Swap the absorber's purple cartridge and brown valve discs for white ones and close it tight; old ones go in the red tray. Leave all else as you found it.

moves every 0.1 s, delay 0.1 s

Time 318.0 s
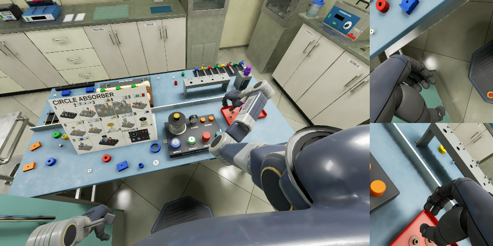C556 R558656375501600500444500583021t515529624i524565625m506565625r490540566l478539559e533623294 L429663240514588455527453416040t515481624i521426625m504426626r488425622l473423609e439602163 E482556

R458479477500503501500
R458480477499503501500e485509473
R457481477499503500500e488507473
R457482477500504500500e493508472
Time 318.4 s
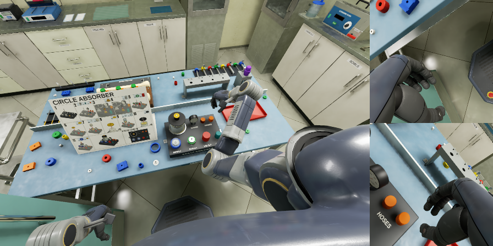C556 R539648366500600500448500585021t515529624i524565625m506565625r490540566l478539559e527628281 L429663240514588455527453416040t515481624i521426625m504426626r488425622l473423609e439602163 E482556

R457483476500504501500e497508473
R457484476499503501500
R456485476499503500500
R456486476500503500500
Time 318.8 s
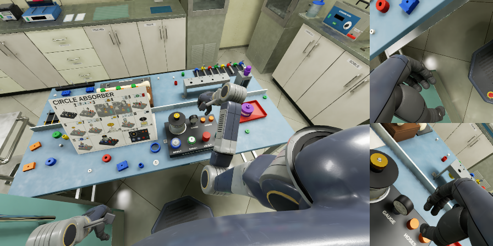C556 R519640356500600500453500588021t515529624i524565625m506565625r490540566l478539559e527631271 L429663240514588455527453416040t515481624i521426625m504426626r488425622l473423609e439602164 E482556

R456488476500503500500
R457489476500503501500
R460492478500503501500
R466497481499503500500
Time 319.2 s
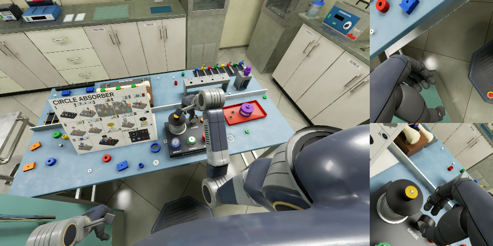C556 R500636346500600501457500590021t515529624i524565625m506565625r490540566l478539559e528632264 L429663240514588455527453416040t515481624i521426625m504426626r488425622l473423609e439602164 E482556

R474501485499503500500
R483504490
R492505495500501501500
hold
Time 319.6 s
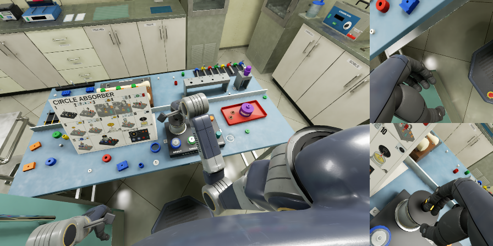C556 R492637342500600500460500592021t515529624i524565625m506565625r490540566l478539559e529632262 L429663240514588455527453416040t515481624i521426625m504426626r488425622l473423609e439602164 E482556

R501500499500500500500
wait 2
R501500499
B499500501
B494501510
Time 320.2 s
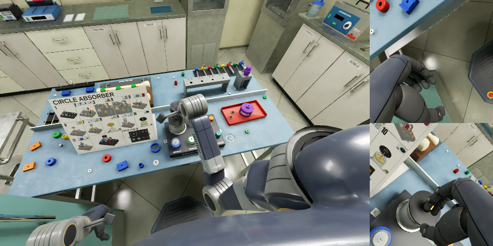C556 R492637342500600500460500592021t515529624i524565625m506565625r490540566l478539559e529632262 L429663240514588455527453416040t515481624i521426625m504426626r488425622l473423609e439602164 E482556

B485503526
B475505543
B467506556
B462507562
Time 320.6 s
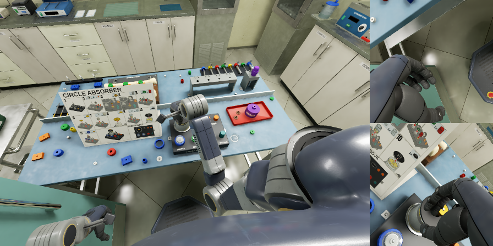C557 R492638340500600499460500592021t515529624i524565625m506565625r490540566l478539559e528632258 L429663239514588455527453416040t515481624i521425625m504426626r488425622l473423609e441602157 E482556

B462507562
B467506556
B474504545
B484503529
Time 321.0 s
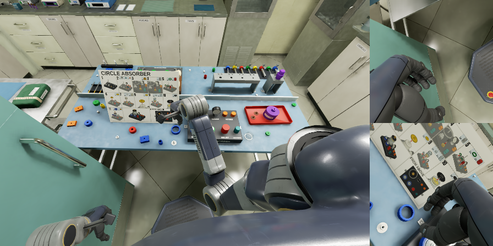C556 R492637342500600500460500592021t515529624i524565625m506565625r490540566l478539559e529632263 L429663241514589456527454416040t515481624i521425625m504426626r488425622l473423609e440602164 E482556

B494501512
hold
hold
hold
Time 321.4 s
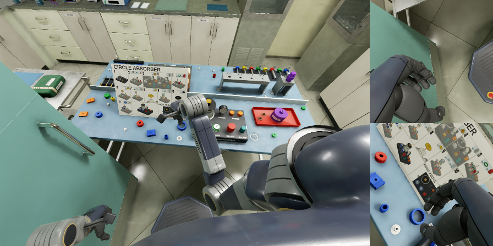C556 R492637342500600500460500592021t515529624i524565625m506565625r490540566l478539559e528632262 L429663240514588456527453416040t515481624i521425625m504426626r488425622l473423609e439602164 E482556

hold
hold
hold
hold
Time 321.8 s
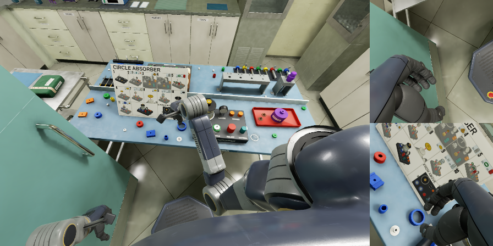C556 R492637342500600500460500592021t515529624i524565625m506565625r490540566l478539559e529632262 L429663240514588455527453416040t515481624i521425625m504426626r488425622l473423609e439602164 E482556

hold
R501509500
R501519499500499500500
R501531499500498500500
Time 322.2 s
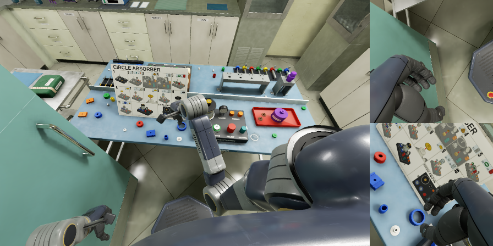C556 R492640341500600500459500591021t515529624i524565625m506565625r490540566l478539559e531633260 L429663240514588455527453416040t515481624i521425625m504426626r488425622l473423609e439602163 E482556

R501541499500498500500
R502548499500498500500
R501548499500498501500
R501543499501498501500
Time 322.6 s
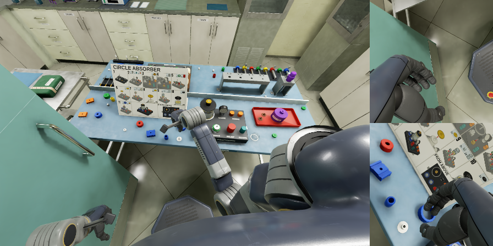C556 R492659342501600499457501590021t515529624i524565625m506565625r490540566l478539559e541634255 L429663240514588455527453416040t515481624i521425625m504426626r488425622l473423609e439602164 E482556

R501536499501498501500
R501525499500498500500
R500516499
R500507499
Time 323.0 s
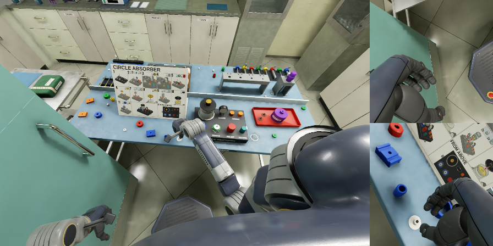C556 R492673341500600499454501589021t515529624i524565625m506565625r490540566l478539559e545634254 L429663240514588455527453416040t515481624i521425625m504426626r488425622l473423609e439602164 E482556

R501502500
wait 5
R501499500
hold
hold
hold
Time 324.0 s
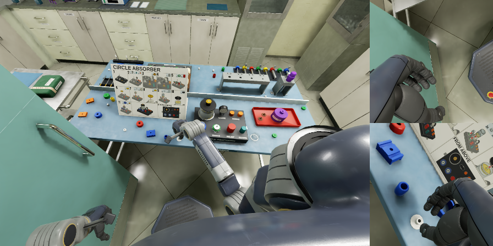C556 R492674342500600500454501589021t515529624i524565625m506565625r490540566l478539559e545634254 L429663240514588455527453416040t515481624i521425625m504426626r488425622l473423609e439602164 E482556

R500506499
R500512499
R501515499501499500500
R501514499
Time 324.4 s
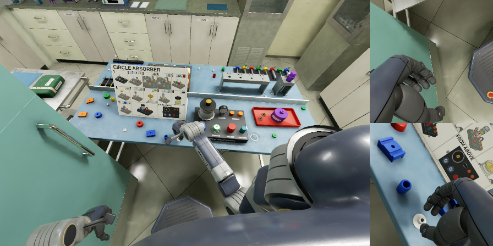C556 R492678342500600500453500589021t515529624i524565625m506565625r490540566l478539559e546634253 L429663240514588455527453416040t515481624i521425625m504426626r488425622l473423609e439602164 E482556

R501511499500500501500
R501507499t500504500i500497500m500496500
R501504500t500505500i500496500m500495500
R500501500t500505500i500496500m500495500
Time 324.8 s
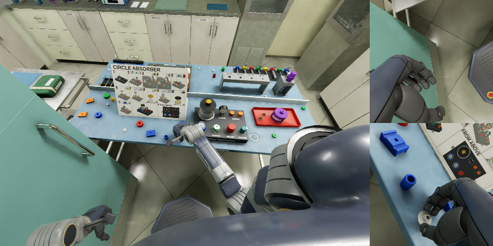C556 R492682341500600500453500588015t515532624i524563625m506562625r490540566l478539559e547634253 L429663240514588455527453416040t515481624i521425625m504426626r488425622l473423609e439602164 E482556

Rt500505500i500496500m500495500
Rt500504500i500496500m500495500
R501500499t500504500i500495500m500495500
Rt499500500i500495500m500497500
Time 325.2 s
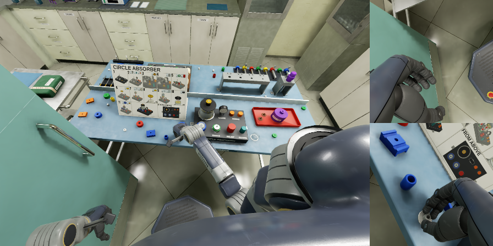C556 R492682341499600500453500589006t515536625i524558625m506556626r490540566l478539559e547634253 L429663240514588455527453416040t515481624i521425625m504426626r488425622l473423609e439602164 E482556

Ri500495500m500501500
Rt500506498i499499499m500498499
Rt501510497r500500497l501500498
Rt501507498
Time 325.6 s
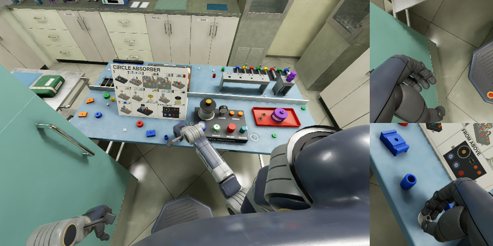C556 R492682341499600500453500589005t515537624i524557625m506556625r490540565l479539559e547634253 L429663240514588455527453416040t515481624i521425625m504426626r488425622l473423609e439602164 E482556

Rt501505499r500500497l500500497
Ri500497499r500501498
R500501500l500501498
hold
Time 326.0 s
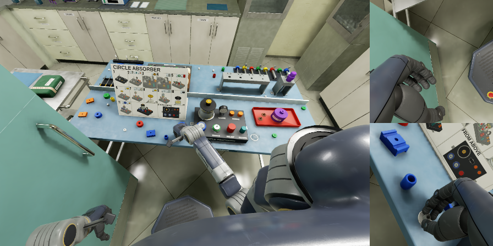C556 R492682341499600500453500589005t516537625i524557625m506555625r490541562l479540556e547634253 L429663240514588455527453416040t515481624i521425625m504426626r488425622l473423609e439602164 E482556

R501501499
Rt500506498m500498499r499500499
Rr499500498l500500499
hold
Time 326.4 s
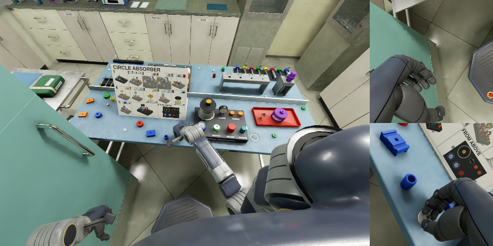C556 R492682341499600500453500589004t516537624i524557625m506555625r490541561l478540555e547634253 L429663240514588455527453416040t515481624i521425625m504426626r488425622l473423609e439602164 E482556

R501497499t500506498
R501489499r500501499
R503476498500501500500
R508464495500502500500
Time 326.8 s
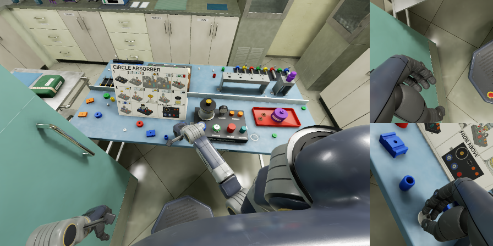C556 R493677341499600500454500589004t516537624i524557625m506556625r490542559l478540554e547634253 L429663240514588455527453416040t515481624i521425625m504426626r488425622l473423609e439602164 E482556

R516457491500502500500
R523456487500503500500
R525460485500503500500
R525467485500503499500
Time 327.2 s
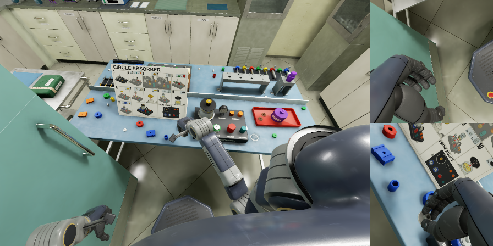C556 R501659336499600501458499591004t516537624i524557625m506556625r490542559l478540554e551634250 L429663240514588455527453416040t515481624i521425625m504426626r488425622l473423609e439602164 E482556

R522477487499503499500
R516488491499502500500
R509496495
R504499497500501500500
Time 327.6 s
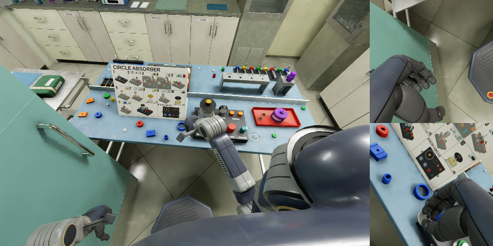C556 R508652332500600500460500592004t516537624i524557625m506556625r490542559l478540554e555633248 L429663240514588455527453416040t515481624i521425625m504426626r488425622l473423609e439602164 E482556

hold
hold
hold
B503499496
B510497483
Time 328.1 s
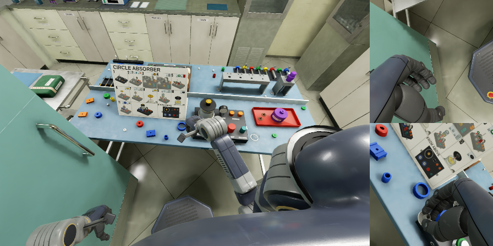C556 R508652332500600500461500592004t516537624i524557625m506556625r490542559l478540554e556633248 L429663240514588455527453416040t515481624i521425625m504426626r488425622l473423609e439602164 E482556

B520495465
B529492450
B535490440
B537489436
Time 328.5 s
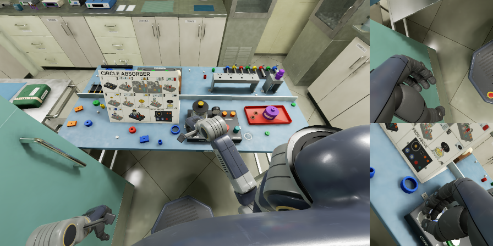C556 R508652332500600501461499592004t516537624i524557625m506556625r490542559l478540554e556633250 L429663241514589456527454416040t515481624i521425625m504426626r488425622l473423609e437603169 E482556

B536489439
B530491448
B522494461
B511497478
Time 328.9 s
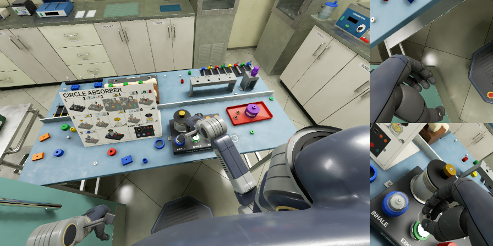C557 R508653331500600500461500592004t516537624i524557625m506556625r490542559l478540554e556633246 L429663239514588455527453416040t515481624i521425625m504426626r488425622l473423609e438602163 E482556

R500498496
hold
hold
hold
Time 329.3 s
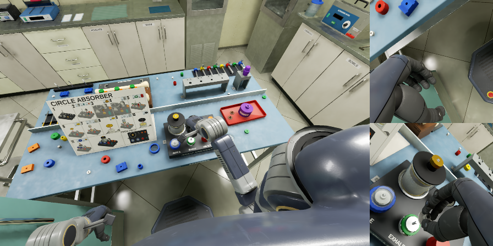C556 R508652332500600500461500592004t516537624i524557625m506556625r490542559l478540554e556633248 L429663240514588455527453416040t515481624i521425625m504426626r488425622l473423609e439602164 E482556

hold
hold
hold
hold
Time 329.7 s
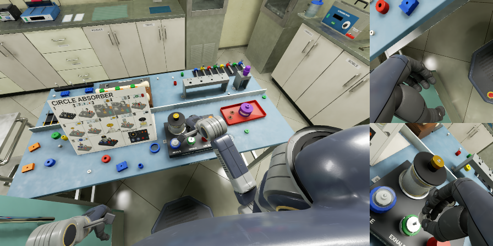C556 R508652332500600500461500592004t516537624i524557625m506556625r490542559l478540554e555633247 L429663240514588455527453416040t515481624i521425625m504426626r488425622l473423609e439602163 E482556

hold
R501506498500499500500
R501513498500498500500
R501515499500498500500
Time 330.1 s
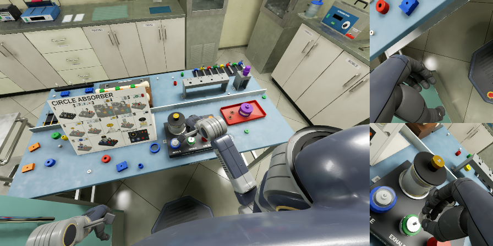C556 R508654332500600500460500592004t516537624i524557625m506556625r490542559l478540554e557633247 L429663240514588455527453416040t515481624i521425625m504426626r488425622l473423609e439602164 E482556

R501512499500498500500
R500506499
R500501499
hold
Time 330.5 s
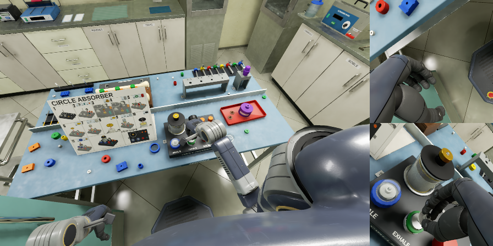C556 R508658331500600500458500591004t516537624i524557625m506556625r490542559l478540554e559632246 L429663240514588455527453416040t515481624i521425625m504426626r488425622l473423609e439602164 E482556

hold
R501504500
R502509500
R502511500
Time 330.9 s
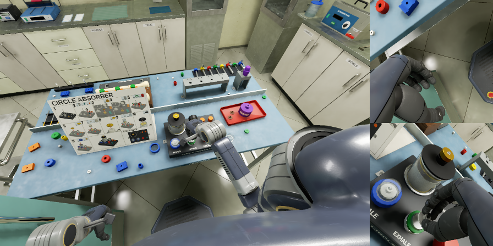C556 R508660331500600500458500591004t516537624i524557625m506556625r490542559l478540554e560632245 L429663240514588455527453416040t515481624i521425625m504426626r488425622l473423609e439602164 E482556

R501511500
R500509500
R500507500
R500504500
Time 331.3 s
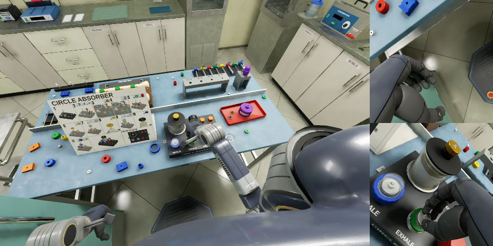C556 R508664332500600500458500591004t516537624i524557625m506556625r490542559l478540554e561632245 L429663240514588455527453416040t515481624i521425625m504426626r488425622l473423609e439602164 E482556

hold
R501501499
hold
Rt501504499l500500499
Rt500501500i500499500m500499500l500500499
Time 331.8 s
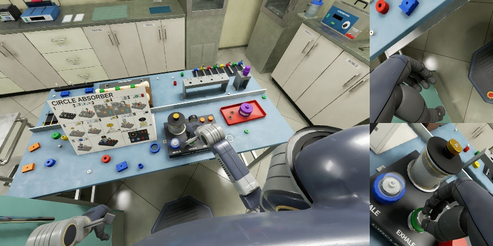C556 R508665332500600500458500591004t516537624i524557625m506555625r490542559l478540554e561632245 L429663240514588455527453416040t515481624i521425625m504426626r488425622l473423609e439602164 E482556

R501500500t500499500i500501500m500501500l500500501
Rt500498500i500503500m500503500l500500501
R500499500500501500500t500497500i500504500m500504500
R500493499t500496500i500505500m500505500
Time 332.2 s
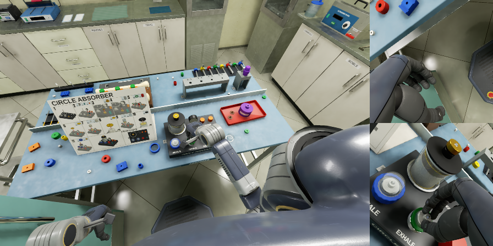C556 R509664332500600500459500591009t516534625i524559625m506558625r490542559l478540554e561632245 L429663240514588455527453416040t515481624i521425625m504426626r488425622l473423609e439602164 E482556

R501486499i500504500m500505500r500500502l501500501
R503483500t500490500i500511500m500511500r500499504l501500502
R507483501500502500500t500486500i500514500m500515500r500499504
R518486503500504500500r500498503l500500502
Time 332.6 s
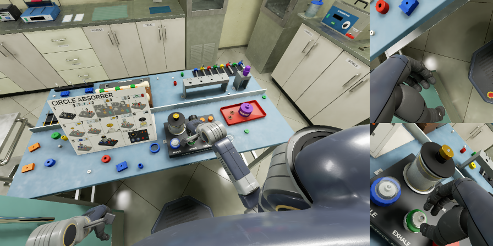C556 R510658332500600500460500592031t516524625i524571625m506570625r490541563l478540556e559632245 L429663240514588455527453416040t515481624i521425625m504426626r488425622l473423609e439602164 E482556

R530491506500507500500i499505500r500499503
R541495508500509500500r500500502l500500502
R547498508500509500500
R549502509500509500500r500500501
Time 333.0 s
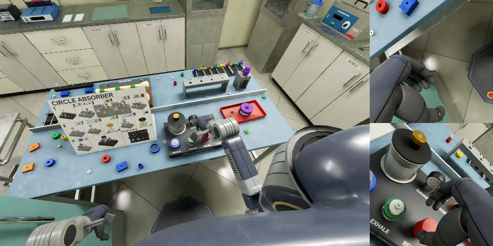C556 R526655335500600500471500596043t515518625i523576625m506576625r490540565l478540558e559631242 L429663240514588455527453416040t515481624i521425625m504426626r488425622l473423609e439602164 E482556

R550505509500509500500l501499501e500499494
R549508509500509500500e499499496
R547511509500509499500
R546515509500510499500
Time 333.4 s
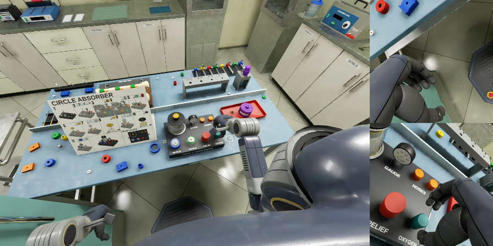C556 R547659339500600500485500599043t515518625i523576625m506576625r490540566l479539559e558631240 L429663240514588455527453416040t515481624i521425625m504426626r488425622l473423609e439602164 E482556

R542519508500510500500
R533522506500510500500
R523522504500509500500
R512519502501507499500
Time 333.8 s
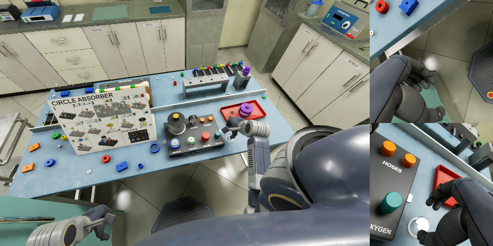C556 R562668341499600499499501600043t515518625i523576625m506576625r490540566l479539559e555632241 L429663240514588455527453416040t515481624i521425625m504426626r488425622l473423609e439602164 E482556

R505514500501505499500
R502507499
hold
hold
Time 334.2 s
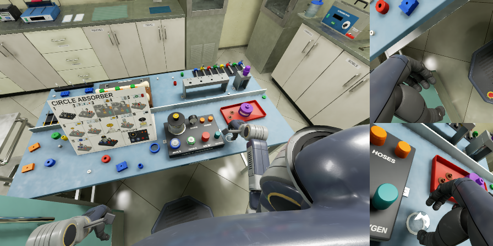C556 R564672342500600500504500600043t515518625i523576625m506576625r490540566l479539559e556631239 L429663240514588455527453416040t515481624i521425625m504426626r488425622l473423609e439602164 E482556

hold
hold
R499500500
hold
R499499500
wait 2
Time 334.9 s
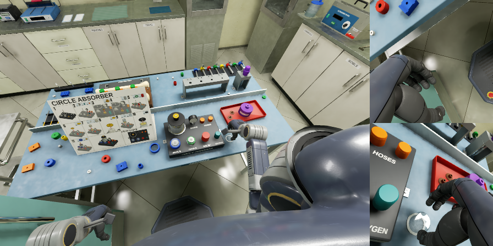C556 R563672342500600500503500600043t515518625i523576625m506576625r490540566l479539559e556631239 L429663240514588455527453416040t515481624i521425625m504426626r488425622l473423609e439602164 E482556

hold
R502506500
R503513500
R502516499
R501515499
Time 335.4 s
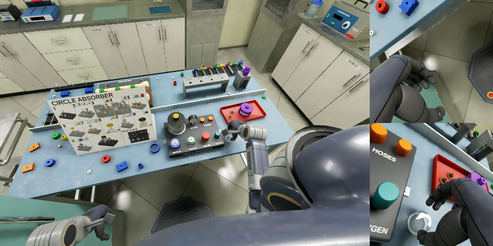C556 R564675342500600500504500600043t515518625i523576625m506576625r490540566l479539559e556631239 L429663240514588455527453416040t515481624i521425625m504426626r488425622l473423609e439602164 E482556

R501511500
R500507500t500505500i500496500m500496500
R500504500500501500500m500495500
R500501499t499505500i500496500m500495500
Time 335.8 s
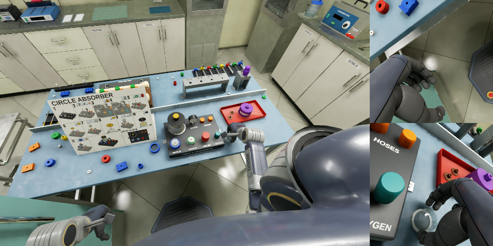C556 R564680342500600500504500600039t516520625i523574625m506574625r490540566l479539559e556631239 L429663240514588455527453416040t515481624i521425625m504426626r488425622l473423609e439602164 E482556

Rt499505500i500496500m500495500
Rt500499500i500496500m500501500
Rt500504499i500499500m500499499
Rt501509498i500499500m500497499r500500498l500500499
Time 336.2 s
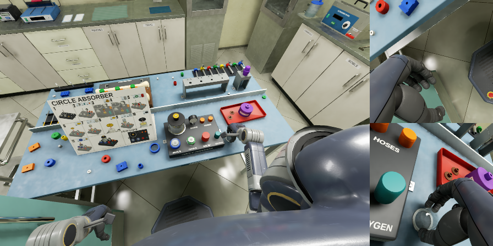C556 R564680342500600500504500600036t515521625i524571625m506572625r490540566l479539559e556631239 L429663240514588455527453416040t515481624i521425625m504426626r488425622l473423609e439602164 E482556

Rt501510498m500496499r500500497l500500497
R500500500i499497499r500500497
Ri499496499m500495499r500500497l501500498
Rr500500497l501501498
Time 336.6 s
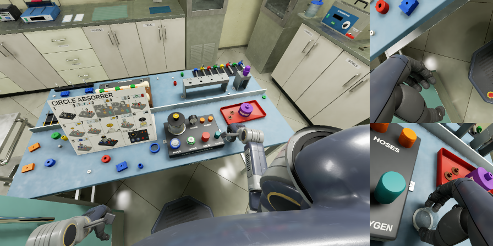C556 R564680342500600500504500600034t515523624i523572625m506572625r490540563l479539557e556631239 L429663240514588455527453416040t515481624i521425625m504426626r488425622l473423609e439602164 E482556

R500499500r500500497l501501498
R500493499r500500497l500500498
R500485499r500501497l500500498
R498473499500499500500l500500498
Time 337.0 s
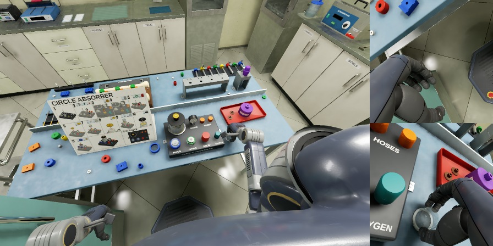C556 R564678342500600500504500600034t515523624i523572625m506572625r490540560l479540554e556631239 L429663240514588455527453416040t515481624i521425625m504426626r488425622l473423609e439602164 E482556

R494463499500497500500i500496499r500501498l500501498e498502505
R485458497500494500500
R476458495500492500500
R467464493500492500500t501509499r500501499l500501499
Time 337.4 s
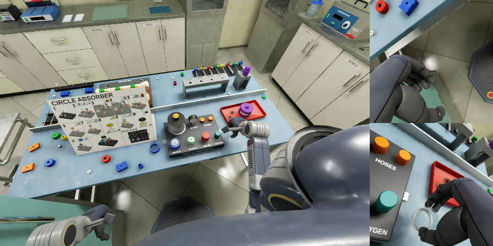C556 R559662341500600500498500600034t515523624i524571625m506572625r490541557l478541552e555632241 L429663240514588455527453416040t515481624i521425625m504426626r488425622l473423609e439602164 E482556

R460471492499492501500
R455479491499492501500
R453485491500492500500r499501499
R451492491500492500500
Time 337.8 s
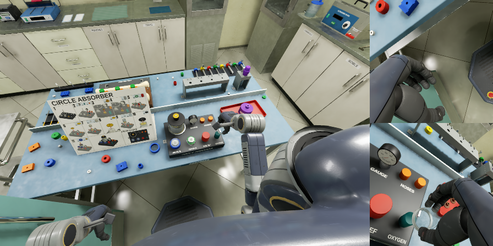C556 R541650338500600500486500599033t515523625i524571625m506572625r490542556l478542551e555632243 L429663240514588455527453416040t515481624i521425625m504426626r488425622l473423609e439602164 E482556

R451497491500492500500
R451502490500492500500
R454506491500491501500
R461510492500491501500
